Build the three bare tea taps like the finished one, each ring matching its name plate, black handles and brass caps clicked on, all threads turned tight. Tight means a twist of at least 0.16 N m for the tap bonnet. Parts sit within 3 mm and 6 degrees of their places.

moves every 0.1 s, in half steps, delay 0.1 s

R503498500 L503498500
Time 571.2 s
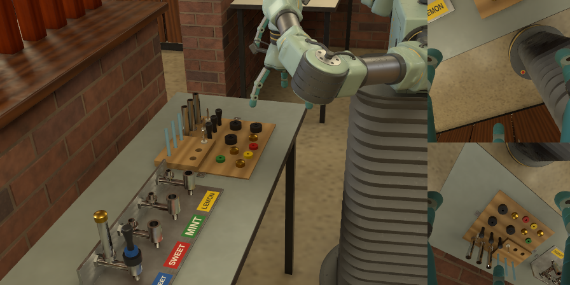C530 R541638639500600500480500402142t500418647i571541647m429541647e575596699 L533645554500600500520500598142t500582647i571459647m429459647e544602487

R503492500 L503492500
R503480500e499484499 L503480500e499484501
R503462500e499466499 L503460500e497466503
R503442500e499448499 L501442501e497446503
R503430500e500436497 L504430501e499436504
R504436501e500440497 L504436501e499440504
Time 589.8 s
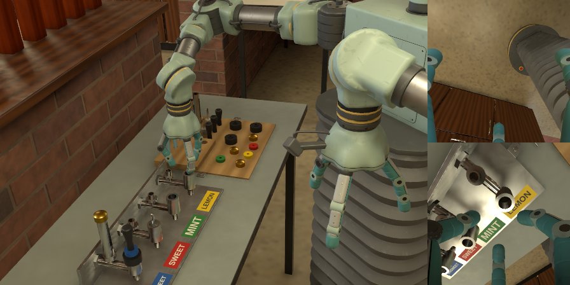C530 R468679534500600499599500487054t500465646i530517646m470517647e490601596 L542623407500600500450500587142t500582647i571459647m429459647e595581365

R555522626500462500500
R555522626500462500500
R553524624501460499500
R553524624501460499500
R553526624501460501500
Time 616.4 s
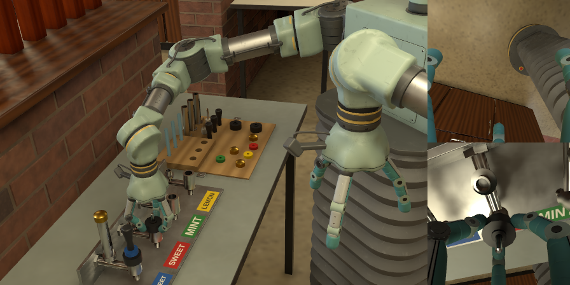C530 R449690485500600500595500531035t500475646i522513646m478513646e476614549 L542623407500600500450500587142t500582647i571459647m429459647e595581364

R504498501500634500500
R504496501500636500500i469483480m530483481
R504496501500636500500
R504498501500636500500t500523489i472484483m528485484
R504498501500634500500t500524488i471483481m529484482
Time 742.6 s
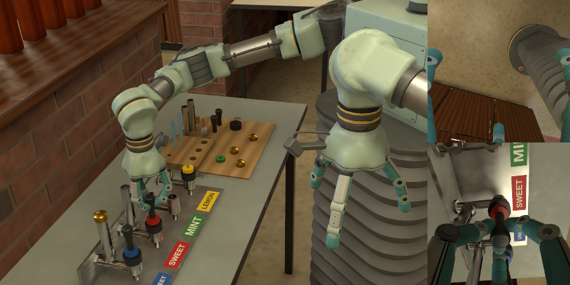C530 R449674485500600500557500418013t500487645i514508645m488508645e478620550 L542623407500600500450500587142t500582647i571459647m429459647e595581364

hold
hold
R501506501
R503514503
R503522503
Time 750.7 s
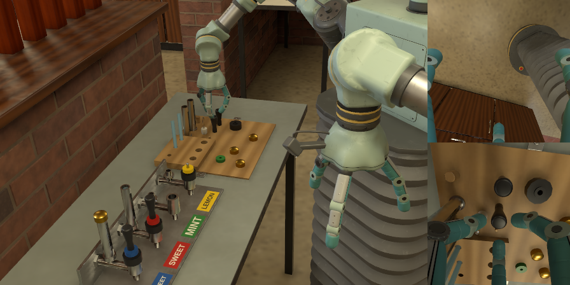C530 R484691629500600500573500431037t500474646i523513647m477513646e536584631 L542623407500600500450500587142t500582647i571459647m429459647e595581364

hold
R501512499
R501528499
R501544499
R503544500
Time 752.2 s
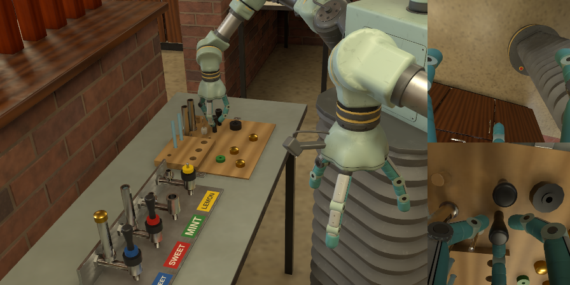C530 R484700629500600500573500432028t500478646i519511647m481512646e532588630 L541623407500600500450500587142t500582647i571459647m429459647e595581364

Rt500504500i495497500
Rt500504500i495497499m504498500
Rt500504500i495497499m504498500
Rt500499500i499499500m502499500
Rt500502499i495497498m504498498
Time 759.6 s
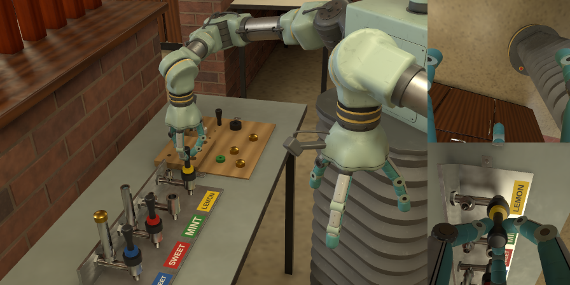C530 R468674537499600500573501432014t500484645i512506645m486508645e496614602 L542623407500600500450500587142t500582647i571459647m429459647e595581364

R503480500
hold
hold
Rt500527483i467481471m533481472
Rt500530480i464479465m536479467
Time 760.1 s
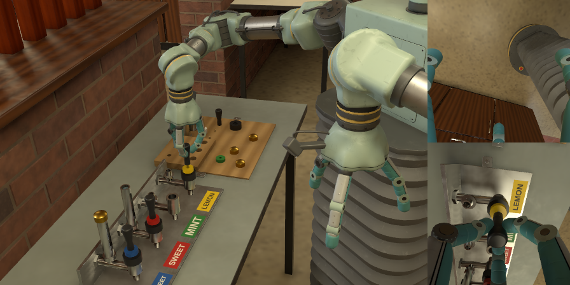C530 R468672537499600500573501432014t500484645i512506645m486508645e496613602 L541623407500600500450500587142t500582647i571459647m429459647e595581364

Rt500532477i461478460m539478462
R503494500
R503502500
R503512500m539478463
R503516500
R503514500t500528482i465480468m535480470
R503506500t500523487i470483476m530483478
hold
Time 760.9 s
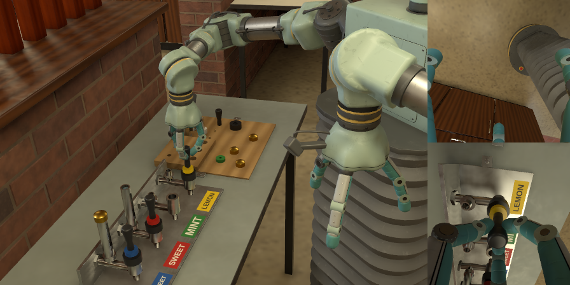C530 R468674537499600500573501432013t500485644i511507645m486508645e496614602 L542623407500600500450500587142t500582647i571459647m429459647e595581364

hold
Rt500519489i475486481m525486482
R503496500t500507497i491495495m509495496
Rt500499500i501500500m500501500
R503492500t500498500i502501500m499501500
R503476500t500497500i502501500m498501500
R503456503t500497500i503502500m497502500
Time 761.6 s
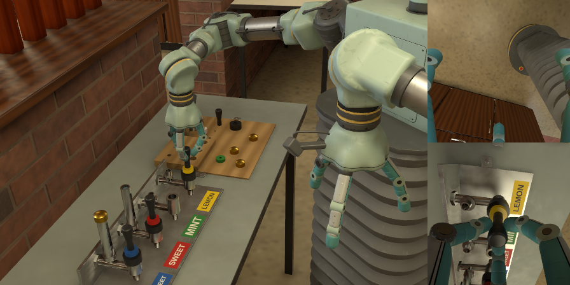C530 R468674537499600500573501432019t500482645i514508646m484509646e496614602 L542623407500600500450500587142t500582647i571459647m429459647e595581364

R503436511500496500500t500492500i509505500m493504500
R505430524500490500500t500493501i508505501
R507444548500476500500m496503501
R510468570500466500500m498501501
R512492589500458500500
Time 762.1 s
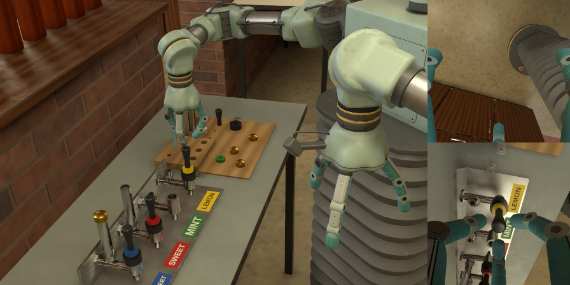C530 R468663542499600500579501438036t500474646i522513646m478513646e498609605 L542623407500600500450500587142t500582647i571459647m429459647e595581364

R513508594500454500500
R514516596501454499500
R513520594501454499500
R511522593501454499500
R511522593500454500500
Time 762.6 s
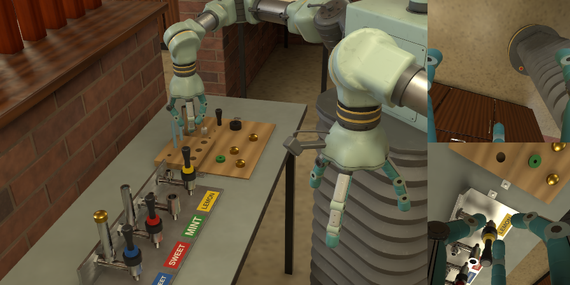C530 R470665562500600500595500467037t500474646i523513647m477513647e510600618 L542623407500600500450500587142t500582647i571459647m429459647e595581364

R511522593500454500500
R513524594500454500500
R513524594501454501500
R513526594501454501500
R513526594500454500500
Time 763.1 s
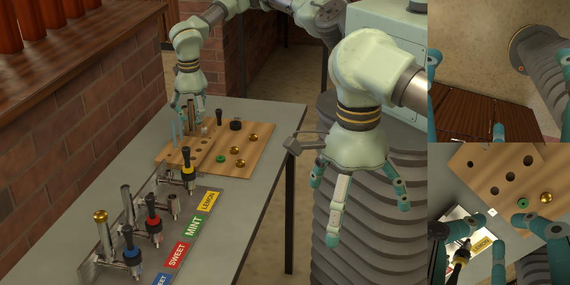C530 R472671582500600500600500501037t500474646i523513647m477513647e522592625 L542623407500600500450500587142t500582647i571459647m429459647e595581364

R513528594500454500500
R513528594500454500500e530484512
R514530593500454500500
R513530592500454500500
R511532593501454501500
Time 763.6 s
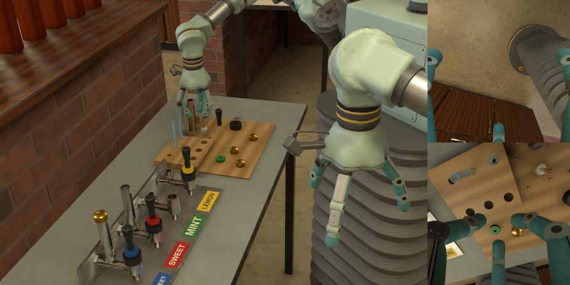C530 R473678602500600500594500534037t500474646i523513647m477513647e530586629 L542623407500600500450500587142t500582647i571459647m429459647e595581364

R511532593501454501500
R513532592501454501500
R512530586500458500500
R511530576500462500500
R507532554500474500500
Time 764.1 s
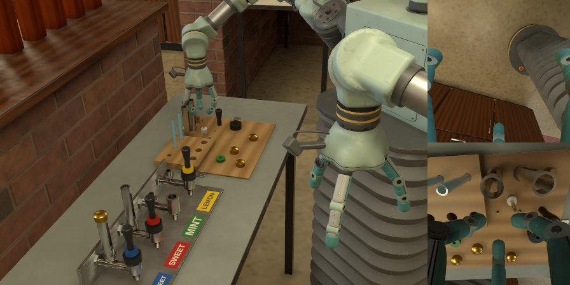C530 R475685622500600500578500563037t500474646i523513647m477513647e532585629 L542623407500600500450500587142t500582647i571459647m429459647e595581364

R507532531501484501500
R503524511
hold
R503500500500498500500
R504496498
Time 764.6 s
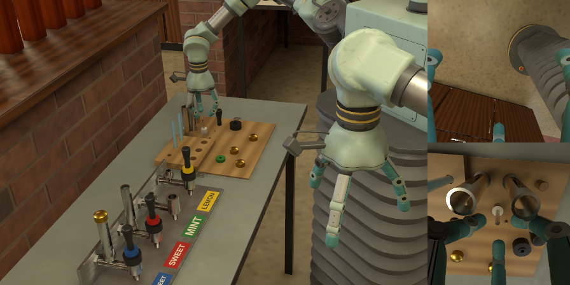C530 R475691628500600500571500570037t500474646i523513647m477513647e530587629 L541623407500600500450500587142t500582647i571459647m429459647e595581364

hold
R504500498t500503500i496498500m504498500
R503512497t500504500m505498500
R503528497t500504500i495497500m505497500
R501542496t500504500i495497500m505497500
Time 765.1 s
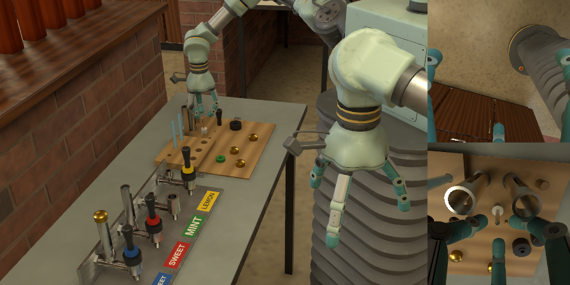C530 R476692627500600500571500570030t500476646i520511647m480512647e530587629 L542623407500600500450500587142t500582647i571459647m429459647e595581364

R501548499t500504500
R501536499t500502501i499500500m501499500
Rt500508497i489493494m512493494
Rt500502500i499500500m501500500
hold
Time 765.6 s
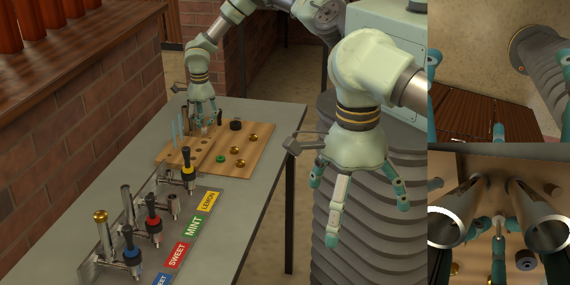C530 R475700627500600500571500570014t500483645i512507645m488507645e526592628 L541623407500600500450500587142t500582647i571459647m429459647e595581364

hold
Rt500502501i499499501m502499501
Rt500504500i496497500
Rt500505500m504497500
Rt500505500i496497500m505497500
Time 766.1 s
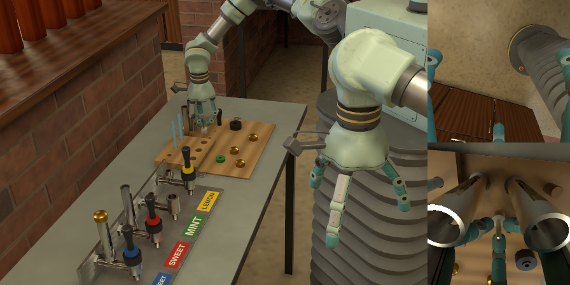C530 R475700627500600500571500570013t500485647i512507647m488507647e526592628 L542623407500600500450500587142t500582647i571459647m429459647e595581364

Rt500505500i496498500m504497500
Rt500505500i496498500m505497500
Rt500505500i495498500m505497500
Rt500502499i496498498m504498498
Rt500505496i492495494m508495494
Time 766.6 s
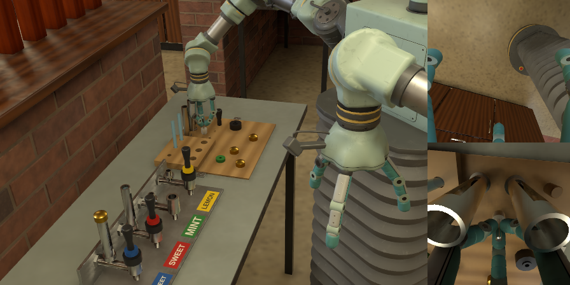C530 R475700627500600500571500570004t500490648i509505648m492505648e526591628 L542623407500600500450500587142t500582647i571459647m429459647e595581364

Rt500507495i490494493m511494492
R503494500m510494493
R503476500i491495495
R503454497
R501434482m509495495
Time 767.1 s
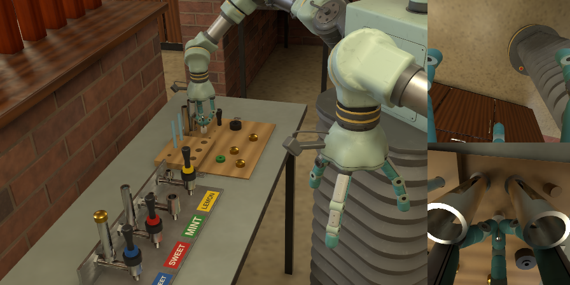C530 R475698627500600500571500570002t500490646i508504646m493504646e527591628 L541623407500600500450500587142t500582647i571459647m429459647e595581364

R496424458e527478509
R491424425e517484505
R487430400
R484434383
R482438379
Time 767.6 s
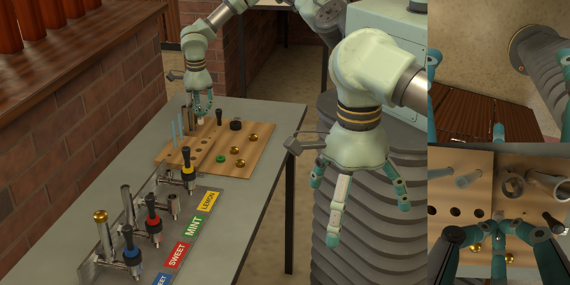C530 R474683615500600500571500570002t500490646i508504646m493504647e531586629 L542623407500600500450500587142t500582647i571459647m429459647e595581364

R481438377
R484440377
R484440377
R484442377
R482442376
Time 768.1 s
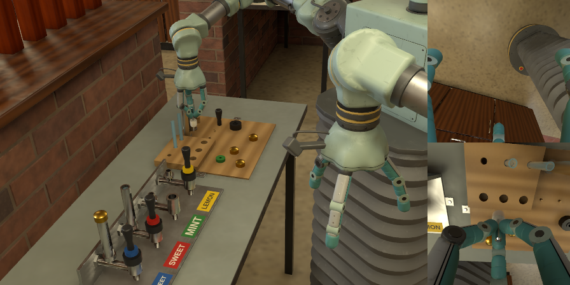C530 R470671588500600500571500570002t500490646i508504646m493504647e526588627 L541623407500600500450500587142t500582647i571459647m429459647e595581364

R482444376
R482444373
R482446373
R482446373
R482450373e407544418
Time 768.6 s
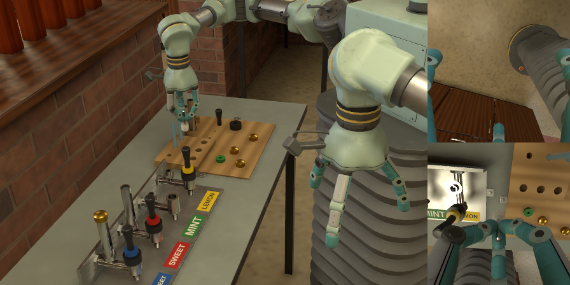C530 R466660562500600500571500570002t500490646i508504646m493504647e511600619 L541623407500600500450500587142t500582647i571459647m429459647e595581364

R484456372e408536408
R484468372e411526399
R484498375
R484532380
R485562387
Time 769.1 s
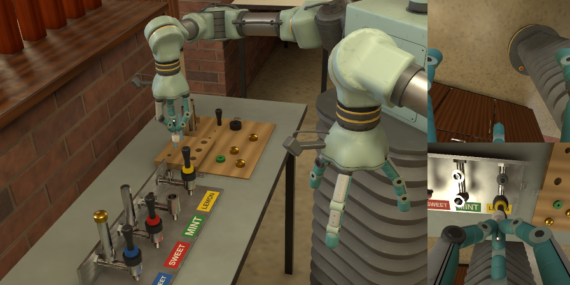C530 R462654535500600500571500570002t500490646i508504646m493504647e493608599 L542623407500600500450500587142t500582647i571459647m429459647e595581364

R487576397
R489578407
R492574421
R494562445
R498552468
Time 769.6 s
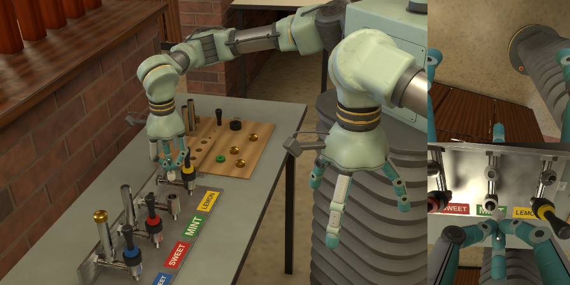C530 R459670514501600500571499570002t500490646i508504646m493504647e484618580 L542623407500600500450500587142t500582647i571459647m429459647e595581364

R501532487
Ri492495495m508494494
hold
hold
hold
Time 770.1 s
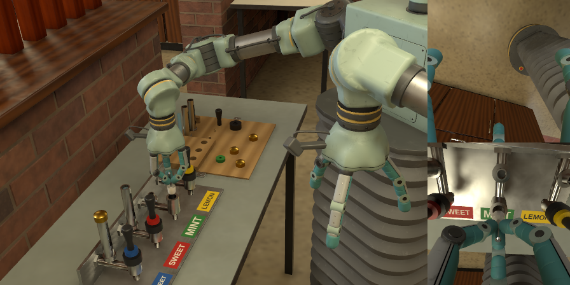C530 R459676511500600500571500570002t500490646i508504646m492504646e484623577 L542623407500600500450500587142t500582647i571459647m429459647e595581364

R501498501
R501500501
R501508501
R501516501
R503520500
R503520500
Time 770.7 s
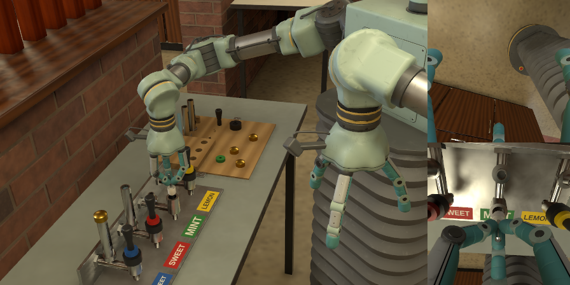C530 R458677511500600500571500570002t500490646i508504646m492504646e484623577 L542623407500600500450500587142t500582647i571459647m429459647e595581364

R503530500
R501544501
R501544501
R501528501
hold
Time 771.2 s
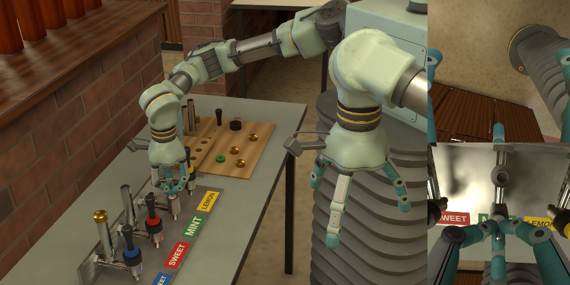C530 R458685511500600500571500570002t500490646i508504646m492504646e486627576 L542623407500600500450500587142t500582647i571459647m429459647e595581364

R503502500
R503498500
hold
hold
hold
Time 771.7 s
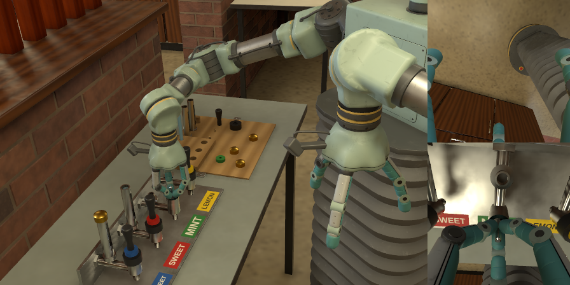C530 R458687511500600500571500570002t500490646i508504646m492504646e486628576 L542623407500600500450500587142t500582647i571459647m429459647e595581364

hold
R501498501
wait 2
Rt500504498i496497498m504497498
R501496501t500499500i499500500m501500500
Rt500498500i501501500m499501500
R503492503t500497500i502501500m498501500
R504478507t500497500i503502500m497502500
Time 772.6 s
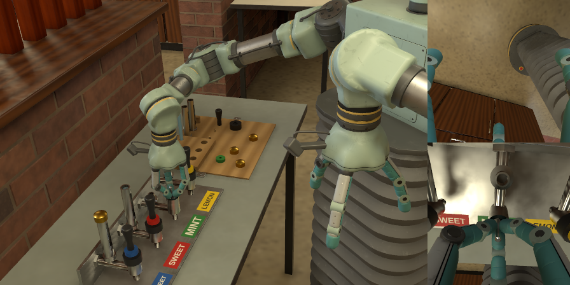C530 R458686511500600500571500570005t500489646i509505647m491505647e486628576 L542623407500600500450500587142t500582647i571459647m429459647e595581364

R509458517t500492500i508504500m492504500
R514434532t500485500i514508500m486508500
R521416547t500480500i519511500m481511500e505458544
R524400562e510450553
R527396570
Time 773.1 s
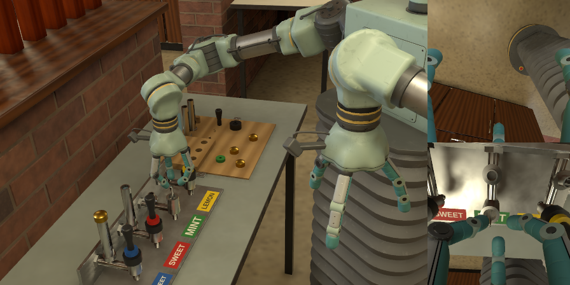C530 R460677516500600500571500570033t500474646i521511646m479511646e486623581 L542623407500600500450500587142t500582647i571459647m429459647e595581364

R534414587
R541438602
R547464616
R549480623
R549500623
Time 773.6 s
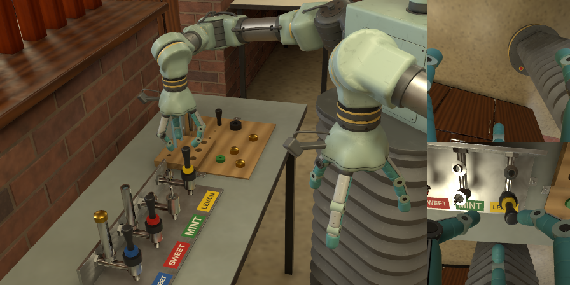C530 R467661535500600500571500570054t500465646i530517646m470517646e494612599 L542623407500600500450500587142t500582647i571459647m429459647e595581364

R547516622
R547530619
R547538619
R549542617
R549542617
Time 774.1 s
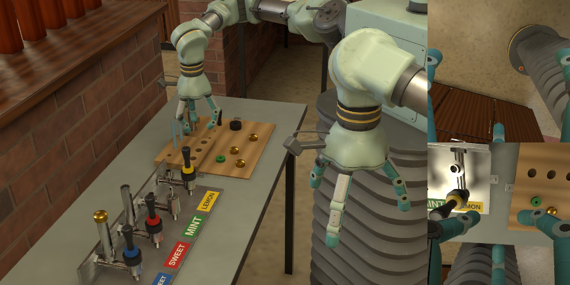C530 R476665561500600500571500570054t500465646i530517646m470517646e513599620 L542623407500600500450500587142t500582647i571459647m429459647e595581364

R547544616
R547544616
R544546616
R544546616
R546548615e548470513
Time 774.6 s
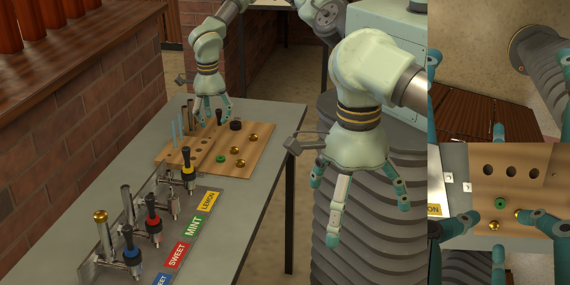C530 R485675586500600500571500570054t500465646i530517646m470517646e530581628 L542623407500600500450500587142t500582647i571459647m429459647e595581364

R547548616
R546548615
R546550615
R544550613
R546550612
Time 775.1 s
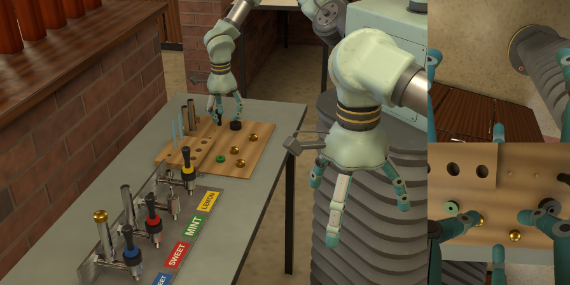C530 R494686611500600500571500570054t500465646i530517646m470517646e539576630 L542623407500600500450500587142t500582647i571459647m429459647e595581364

R541548605
R537544592
R526542563
R515538536
R509526514
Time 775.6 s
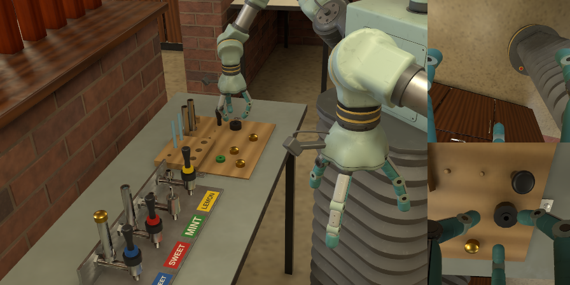C530 R501697632500600500571500570054t500465646i530517646m470517646e540579631 L542623407500600500450500587142t500582647i571459647m429459647e595581364

hold
hold
hold
hold
hold
hold
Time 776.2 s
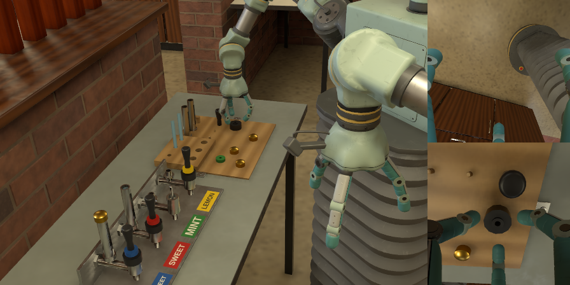C530 R502701634500600500571500570054t500465646i530517646m470517646e539581631 L542623407500600500450500587142t500582647i571459647m429459647e595581364

R503498497
hold
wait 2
R504508498
R503522497e492520500
R503534497
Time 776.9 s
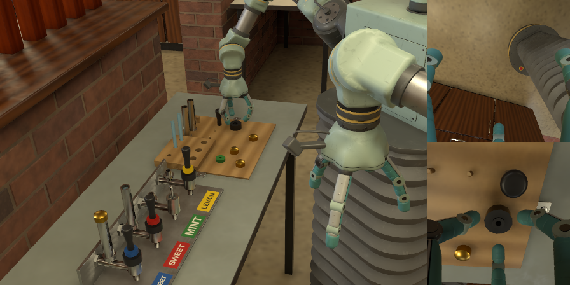C530 R502701634500600500571500570054t500465646i530517646m470517646e539582631 L542623407500600500450500587142t500582647i571459647m429459647e595581364

R501536499
R503526500
hold
hold
hold
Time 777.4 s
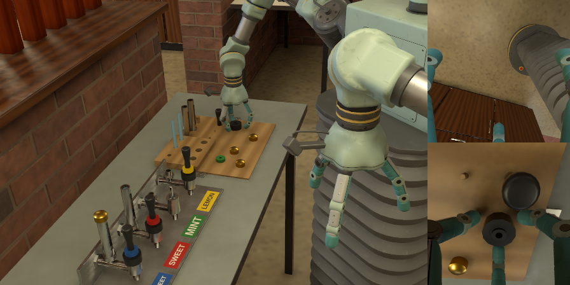C530 R502708634500600500571500570054t500465646i530517646m470517646e536586631 L541623407500600500450500587142t500582647i571459647m429459647e595581365

Rt500504500i496498500m504498500
hold
Rt500505500i496498500m504498500
Rt500505500i496498500m504498500
Rt500504500i496498500m504498500
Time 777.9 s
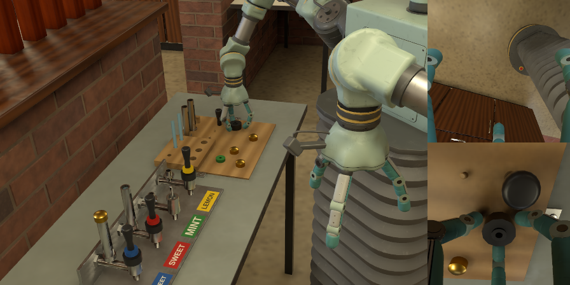C530 R502708634500600500571500570046t500469646i527515646m473515646e536586631 L542623407500600500450500587142t500582647i571459647m429459647e595581364

Rt500504500i496498500m504498500
Rt500504500i496498500m504498500
Rt500500501i499500500m501500500
Rt500509497i488493495m513493495
Rt500519491i476486487m524486487
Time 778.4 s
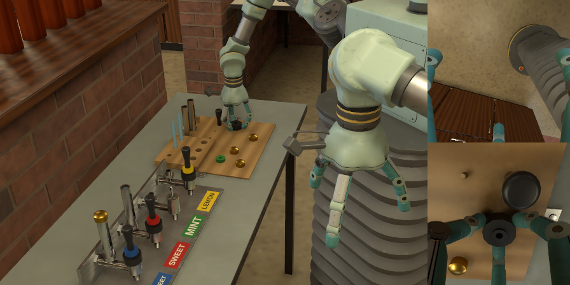C530 R502708634500600500571500570039t500473647i524514647m476514647e536586631 L542623407500600500450500587142t500582647i571459647m429459647e595581364

R501494499t500527486i468481479m532481479
R500480494t500525487
R497464483500498500500
R489448462500492500500m531483480
R480438437500484500500
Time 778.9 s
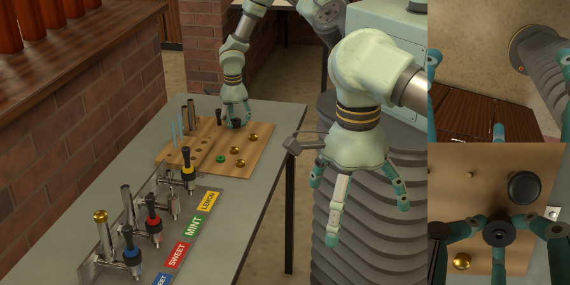C530 R502704632500600500571500571034t500476646i522513646m478512646e537585631 L541623407500600500450500587142t500582647i571459647m429459647e595581364

R469434413500478500500
R465434401500474500500
R462438392500474500500
R462438392500474500500e487498496
R461440389499474501500
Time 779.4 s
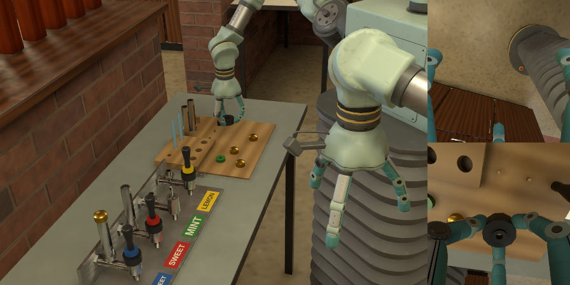C530 R495691613500600500558499582034t500476646i522513646m478513646e537578630 L542623407500600500450500587142t500582647i571459647m429459647e595581365

R461440389499472501500
R461442389499472501500
R461442389500472500500
R460442388500474500500
R460442388500474500500
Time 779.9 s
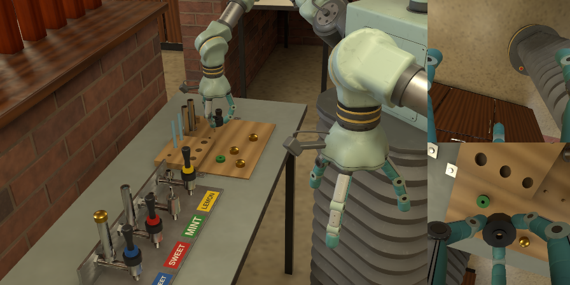C530 R486679590500600500540500592034t500476646i522513646m478513646e532581629 L542623407500600500450500587142t500582647i571459647m429459647e595581364

R460444388500472500500
R461444387500472500500
R461446387500472500500
R461446387500472500500
R461448387500472500500
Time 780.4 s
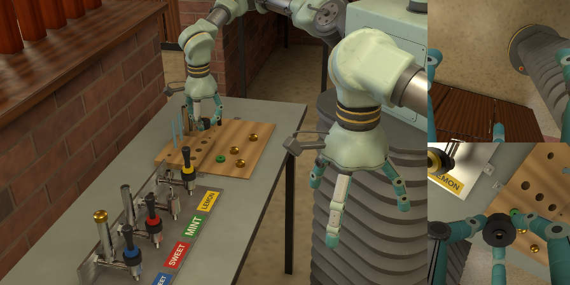C530 R478668565500600500521500598034t500476646i522513646m478513646e518593623 L541623407500600500450500587142t500582647i571459647m429459647e595581364

R461450387500472500500
R460462385500472500500e403570405
R458478381500472500500e404552395
R458494378500472500500
R460508379500470500500
